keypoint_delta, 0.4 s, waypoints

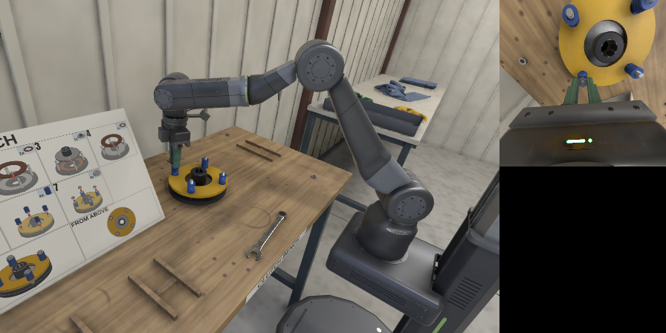R -167 451 773, 0 100 0, 55 0 -84, 16. Base. Camera 536, 7 49 87, 99 -13 0

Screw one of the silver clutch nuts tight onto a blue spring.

R501500500525500489474500511 B500500500
